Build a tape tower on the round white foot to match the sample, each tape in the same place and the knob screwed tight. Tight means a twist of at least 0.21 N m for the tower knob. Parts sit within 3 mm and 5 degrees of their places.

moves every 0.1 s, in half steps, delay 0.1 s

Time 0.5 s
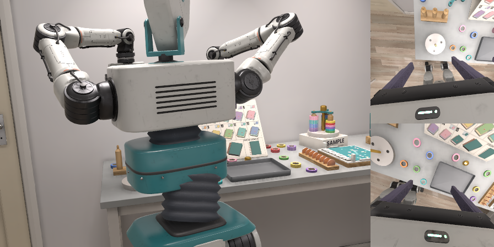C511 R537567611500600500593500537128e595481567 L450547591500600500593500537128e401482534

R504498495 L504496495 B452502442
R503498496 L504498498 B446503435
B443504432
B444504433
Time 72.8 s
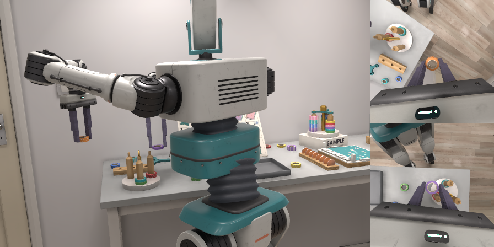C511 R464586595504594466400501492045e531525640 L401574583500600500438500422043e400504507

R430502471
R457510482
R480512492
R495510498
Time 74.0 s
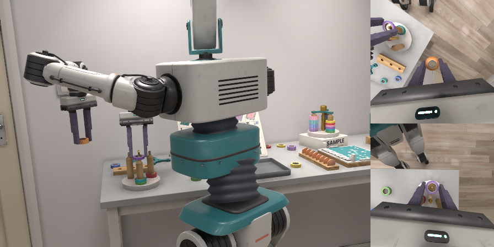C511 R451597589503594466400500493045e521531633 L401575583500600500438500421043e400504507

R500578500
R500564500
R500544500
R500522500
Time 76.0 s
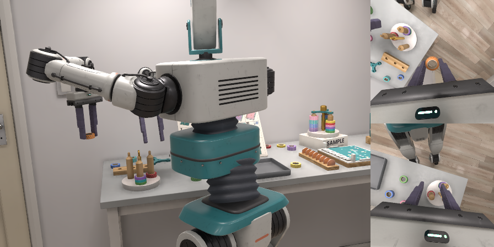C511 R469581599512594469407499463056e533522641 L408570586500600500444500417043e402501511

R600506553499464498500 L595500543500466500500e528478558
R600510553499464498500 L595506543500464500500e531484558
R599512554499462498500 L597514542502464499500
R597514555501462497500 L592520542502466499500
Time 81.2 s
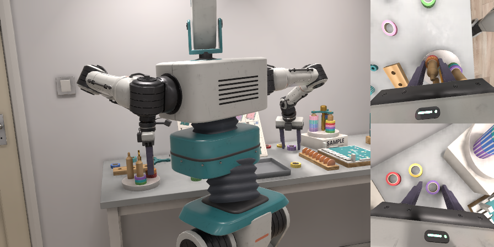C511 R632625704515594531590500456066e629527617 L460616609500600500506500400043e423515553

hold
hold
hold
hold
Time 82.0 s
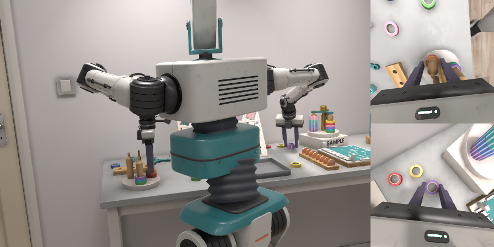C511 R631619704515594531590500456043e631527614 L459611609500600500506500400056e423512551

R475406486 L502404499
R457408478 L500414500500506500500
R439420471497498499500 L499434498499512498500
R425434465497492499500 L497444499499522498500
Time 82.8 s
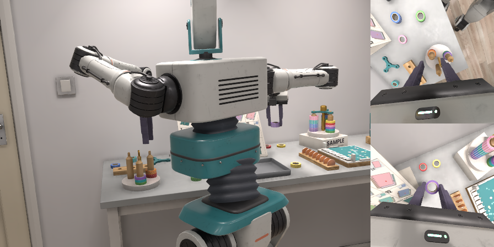C511 R603589690511594534595500469043e637528604 L459581609502600500475500403056e421499545

R399480454498474501500 L486452496498536496500
R396484453498474501500 L482452496499536498500
R398488452496474502500 L479454495499536498500
R398490452498472501500 L471460493499536498500
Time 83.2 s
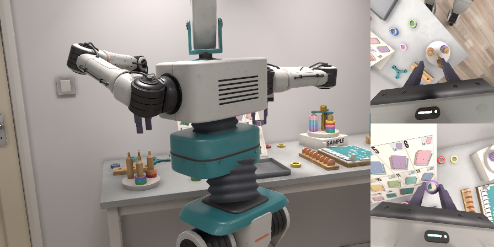C511 R581585679504594535599500488043e635527607 L455570608504600498449500414056e419497542

R398490452498472501500 L466464491499536498500
R397492450498474501500 L461470491498536496500
R398494452498474501500 L459474490496538497500
R399494454498474501500 L456480489497538499500
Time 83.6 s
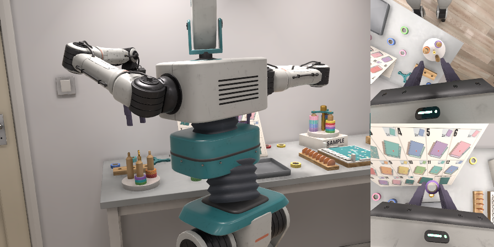C511 R559583669497594534600500509043e629525616 L447563606505600495427500431056e416497539

R399492454498474501500 L454482490497536499500
R398492452500474500500 L451484489497536499500
R398494452500474500500e440490559 L451486489497536499500
R400496451499474503500e431484559 L451486488497536499500e494498494
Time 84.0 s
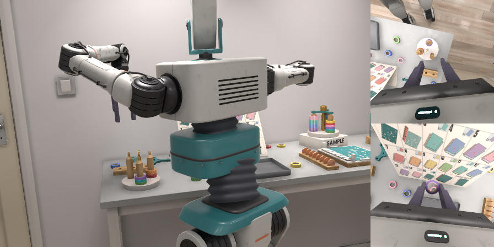C511 R536581658491594533596499528043e617524629 L436559603504600492411500454056e414498536

R400494451499474503500 L451488489497538499500e493500488
R401494453500474500500 L451488489497538499500
R398496452500474500500 L450488490498536501500
R398498452499474503500 L449492489498536501500
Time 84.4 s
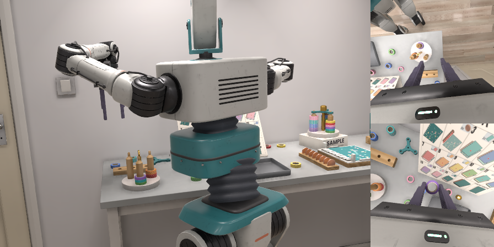C511 R517580649486594531590499544043e604521639 L427557601503599490403500478056e413498534

R398498452499474503500 L449492489497538499500
R400498451498474501500 L450492490497538499500
R400498451500474500500e399488519 L450492490498536501500
R400498451501474502500e399490510 L449494489498536501500
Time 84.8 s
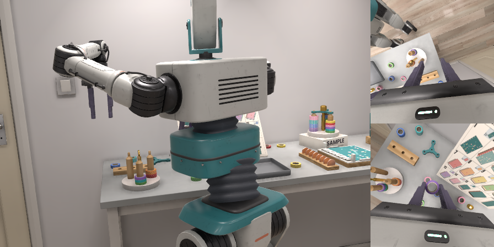C511 R492580636479594527578499563043e575519647 L414555598500599488400501509056e411499532

R400500451501474502500e403494504 L449494489496536502500
R400502448499474503500e405494496 L450496490496536502500
R401504450499474503500e406498489 L448496491498538501500
R401504450498474501500 L447498490498538501500
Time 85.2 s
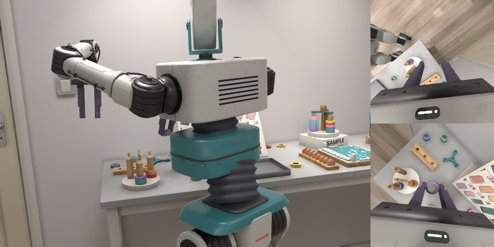C511 R470580625474594522564500577043e553517647 L403554596495599487407501537056e410500531

R400506448500474500500 L449502489497536504500
R402510448501474502500 L449510489497536504500
R406514450500474504500 L451518489498538501500
R416520456499482503500 L457526491498538501500
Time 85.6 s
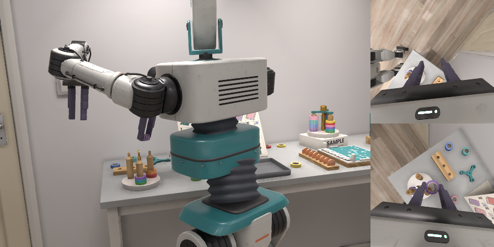C511 R449582614470594516548500588043e534519641 L392556593491599487421500561056e408502529

R429526463501492502500 L462534493497536504500
R454522477501496502500 L470540495497536504500
R479516491 L476544497499536503500
R496510500 L480546497499536503500
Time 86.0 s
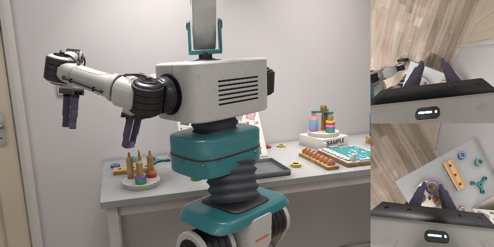C511 R438586608470594515544500590043e524521635 L385563592486598489438500579056e406504527

L483548498499538503500
R501502502 L486550499499538503500
L488550499499536503500
L491550500499536503500e490514485
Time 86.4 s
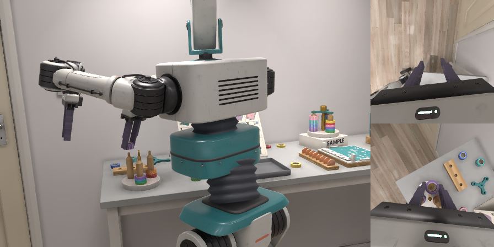C511 R438588608469594515544500590043e524522635 L381574592481598493463500593056e403509523

L491550500499536503500
L494550501501536502500
L496552500501536502500
L496550502499536503500
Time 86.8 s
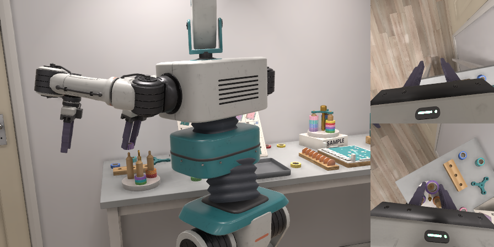C511 R438588608469594515544500590043e524522635 L380585592478598498490500600056e401513519

L496550502499536503500
L499552503501530502500
L500550500501522502500
L500536500500512500500
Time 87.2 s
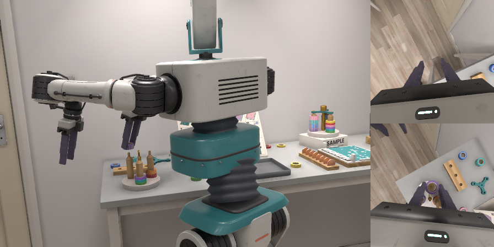C511 R438588608469594515544500590043e524522635 L379598592476597504517500599056e399519516

L501520502
hold
L500502500
hold
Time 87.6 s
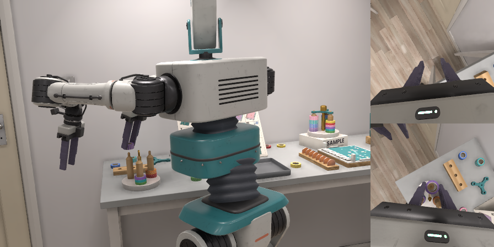C511 R438588608469594515544500590043e524522635 L379601592477597504518500598056e399521516

hold
R499524498
R498550496
R499564498
R500570500
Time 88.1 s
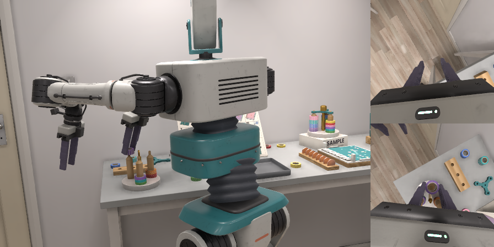C511 R438596608469594515544500590043e523526635 L379601592477597504518500598056e399521516

R500584500
R499590498
R499578498
R500558500
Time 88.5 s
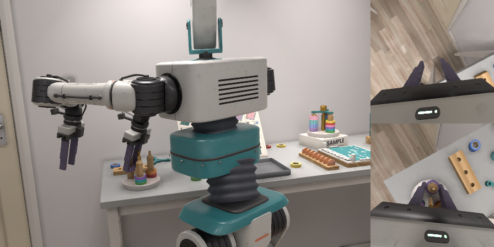C511 R438613607469594515544500590043e522534634 L379601592477597504518500598056e399521516

R500532500
R501512502500500500514
R500502500500500500513
hold
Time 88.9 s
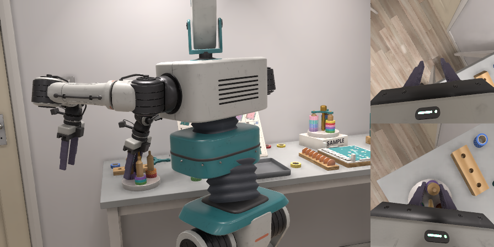C511 R437619608469594515544500590043e522538633 L379601592477597504518500598056e399521516

hold
hold
R500500500
R500496500
R500474500
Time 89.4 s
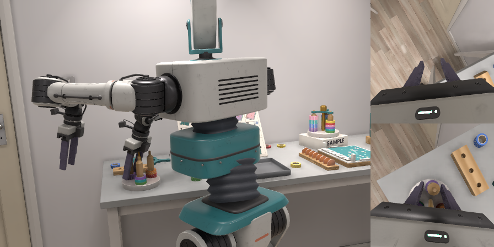C511 R437619608469594515544500590056e522538633 L379601592477597504518500598056e399521516

R500448500
R501420502
R503402501500502500500
R505398502499508498500
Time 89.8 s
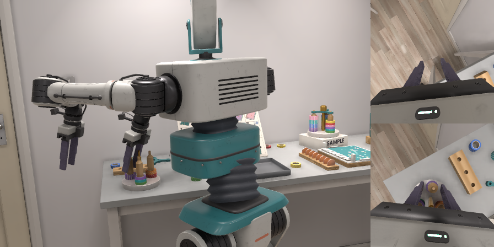C511 R438605608469594515544500590056e523529635 L379601592477597504518500598056e399521516

R514402506498516496500 L501496502
R540418520497524495500 L511480508501506502500
R565436533497532495500 L526462516501512502500
R585458541497536495500 L554460530501522502500
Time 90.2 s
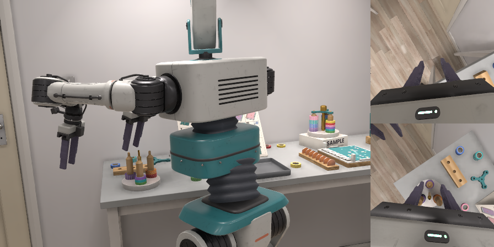C511 R444586611473595518557500582056e528519638 L381598594476597505521500598056e399519516

R598476544495536496504 L578468545501532502505
R602490543494536494500 L590480550501536502500
R604496542494538494500 L593488553501536502504
R605500540494538494500 L594494554501536502500e522486545
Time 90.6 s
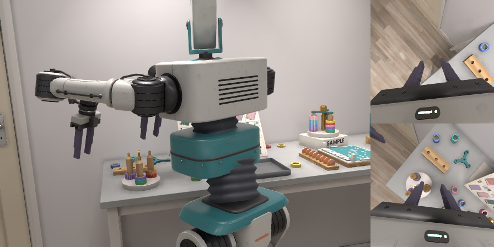C511 R462581619480596521574501567056e540517643 L395592602476597511541500591056e401517521

R606504539495538496500 L596500553501538502505e524492550
R606508539495538496500 L598504552501536502500e526498550
R605510537493536495500 L597508551503536501503
R605512535493536495500 L595508552503536501500
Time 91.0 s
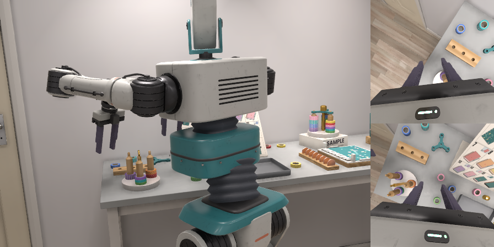C511 R488581629490597521592501540060e565518648 L419592615479596518567500574063e408515534

R604512534494536497500 L597510551503536501500
R605512533494538497500 L598512548503538501500
R606512530494538497503 L598516545503538501503
R605514528495536498500 L599518543503536501500
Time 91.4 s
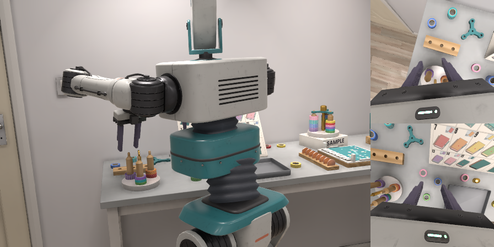C511 R511583636497598518599501513060e588521645 L441594626484595525585500552066e416518546

R604516526495536498504 L600520540504536500500
R603516525495536498500 L599522538504536500500
R602516523493536499500 L600524535504536500500
R604516522494536501500 L601528533503538501500
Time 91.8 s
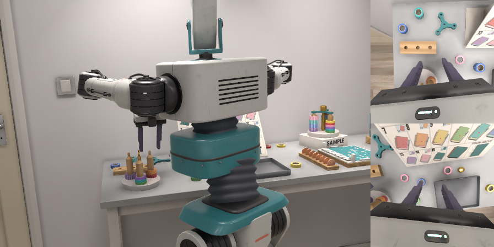C511 R534587642501599514599501485064e611524635 L462599635491595531596500527066e426522556

R605518519496536500500 L600534531503538501500
R605520515496536500500 L594540527504536500500
R604520513494536501505 L584546521504532500500
R605522510494536501500e563504417 L557542513502520499500
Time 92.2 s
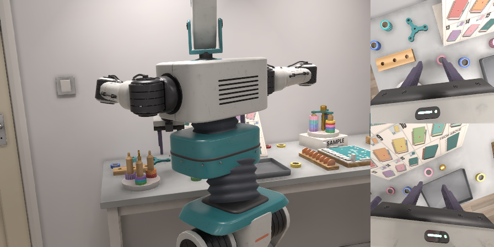C511 R557591646503600509591501458064e629525617 L484607641500594534600500499066e438528563

R604524504494538501500 L526530507
R603524498495536503500 L506518503
R602524492496536502505e539508407 L501508502502500499500e499504498
R603528484497536504497e533510408 Le500498500
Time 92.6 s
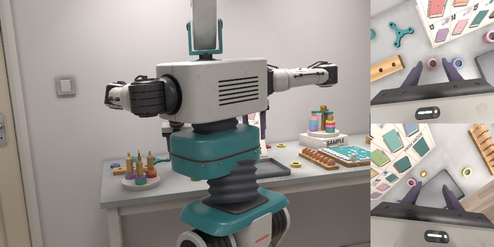C511 R577596647502600504578500438069e638525602 L489613643502594534600500494066e441531564

R600532479497536504500e524502408
R596534472496530502500e516502415
R593536467498520501500
R587544463498510501500
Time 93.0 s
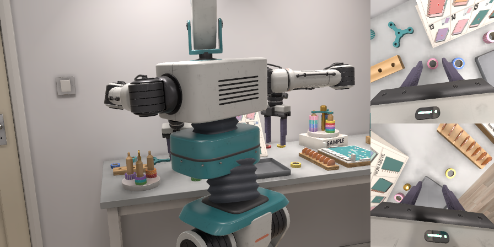C511 R602604641500600500558500419066e644527577 L489613643502594534600500493066e441531564

R576546460e500498432
R552540470
R526528484
R509516495 L500500500
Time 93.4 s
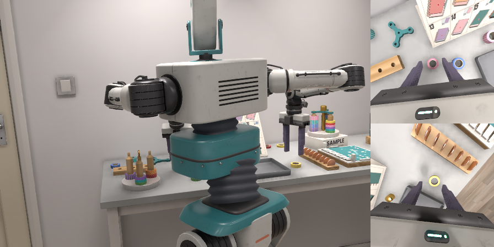C511 R616613634499600500556500417066e644526567 L489613643502594534600500493066e440531564

R502508499
hold
R500500500
hold
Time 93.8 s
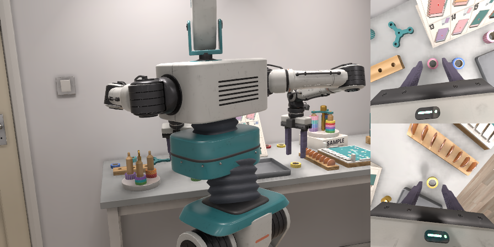C511 R616614634500600500556500417066e644526567 L489613643502594534600500494066e440531564

hold
R500522500 L500522500
R500544500 L499544498
R499550503e500516509 L500550500
R501542502 L498542501
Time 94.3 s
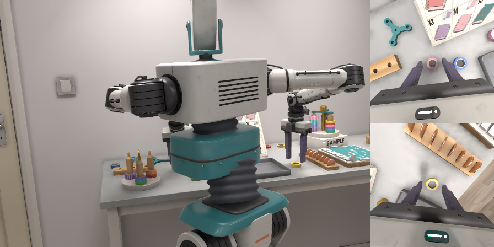C511 R616622634500600500556500417066e644528569 L489621643502594534600500494066e442535564

R500526500 L500528500
R499512498 L500514500
hold
hold
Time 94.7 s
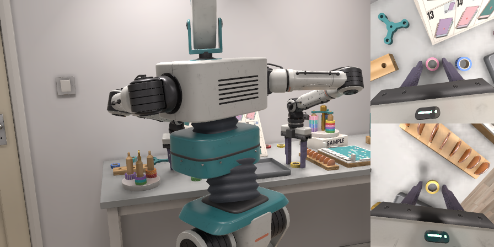C511 R616626634500600500556500417066e644529571 L489624643502594534600500494066e443537564

R500500500502502499464 L500500500500500500464
hold
R500500500500500500500
hold
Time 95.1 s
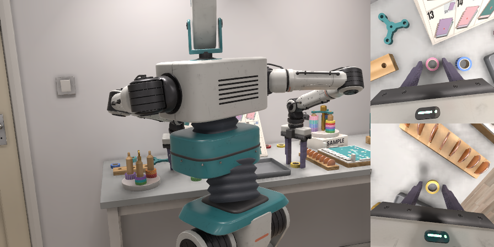C511 R616626634500600500555500417064e644529570 L489625643502594534600500494054e443537564

hold
hold
R500496500 L500494500
R498476501 L500474500
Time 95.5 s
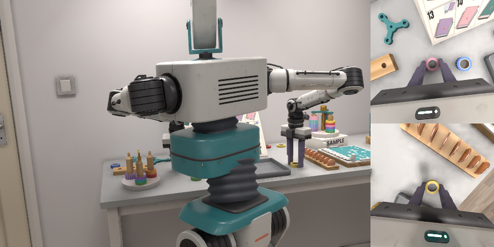C511 R616625634500600500555500417044e644529570 L489624643502594534600500494045e443537564

R489456501 L497448499
R463448506e500494509 L489422492500496500500
R434450512e500504530 L481406485500492500500
R411456515500504500500e497508554 L469404476498492501500
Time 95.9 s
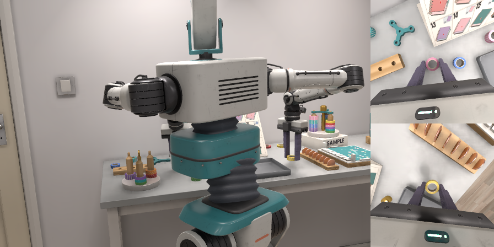C511 R611616635500600501555500417044e644527570 L488611642502594535600500496045e439531564

R400464516498508501500e496504570 L455412467498490501500
R396470517498510501500e490504584 L443424456497490499500
R394474513500510500500e482508591 L434436447499490498500
R395476510500510500500 L425448440500490500500
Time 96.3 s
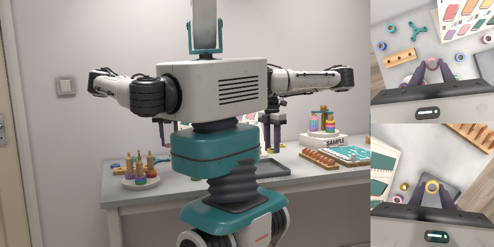C511 R586608639501600500549500413044e642529590 L475591632499594535600500504045e425517554

R394478509501510502500 L423458435498490501500
R393478507501512502500 L422466433497490499500
R393480502499512503500 L424470429497488499500
R393480495499512503500 L424474425498488501500
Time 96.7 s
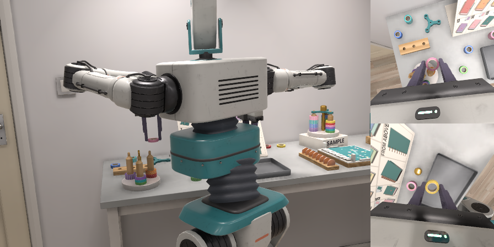C511 R565603640501600500543500410044e635528607 L461583619497594535599500511045e414512543

R393478491501512502500 L427476421498490501500
R394478484500510500500 L428480418497490499500
R396480478498510501500 L428484416497490499500
R397482473499512503500 L429490417498490501500
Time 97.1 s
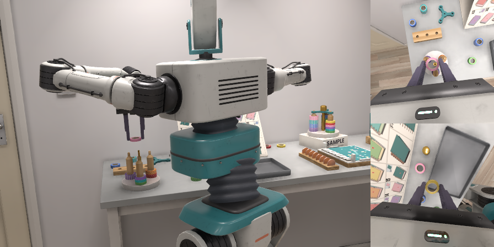C511 R542599637501600500535500406044e618525628 L445578602494594535598499518045e403510523

R397482468501512502500e401474561 L428494418498490501500
R398480466501510502500 L421500424498488501500e482506394
R398480466501510502500 L416508431497490499500
R400482465498512501500 L423520444497492499500
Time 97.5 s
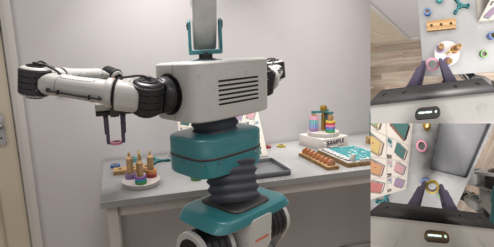C511 R516594629500600501526500403044e589519645 L426577583491594534596500527045e397512494

R400482465498512501500 L434532456498492501500
R398482466501510502500 L457526475
R398484466501510502500 L484516491
R399484467499510503500 L497508499
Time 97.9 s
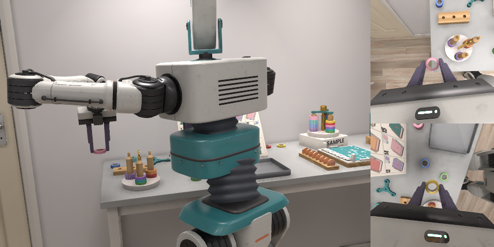C511 R494590621501600500518500402044e564517648 L417582576490594533595500530045e397516484

R397484468499510503500
R396486466501510502500e396488478
R397490468501510502500e401488471
R406494473501510502500
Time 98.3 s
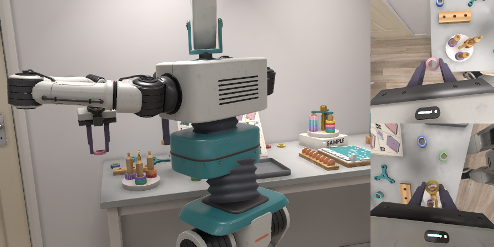C511 R472587613501600500510500400044e540515643 L417583577489594533595500530045e397516484

R422500476501508502500
R450506486
R475508495
R491506500
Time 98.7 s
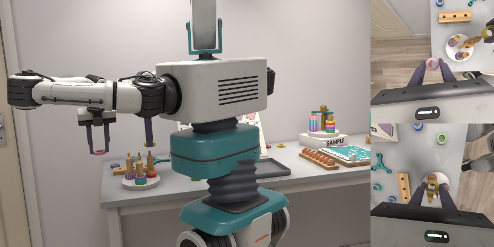C511 R460588609501600500506500400044e529515638 L417583577490594533595500530045e397517484

R498504501
hold
R501502502
hold
hold
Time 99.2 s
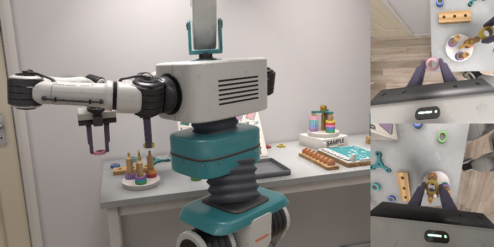C511 R459589610500600500506500400044e529516638 L417583577490594533595500530045e397517484

R502520499
R503540496
R501552497
R500558500
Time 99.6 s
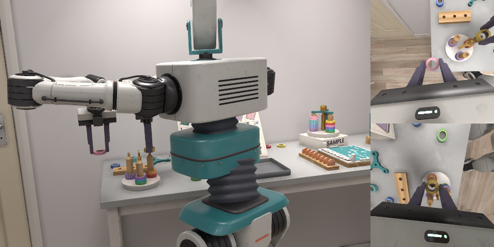C511 R460596609500600500506500400044e528519638 L417583577490594533595500530045e397517484

R500566500
R500570500
R500556500
R500536500
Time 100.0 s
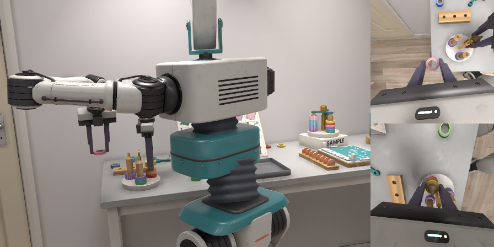C511 R460610609500600500506500400044e527527637 L417583577490594533595500530045e397517484

R500518500
R500508500500500500515
R500502500500500500512
hold
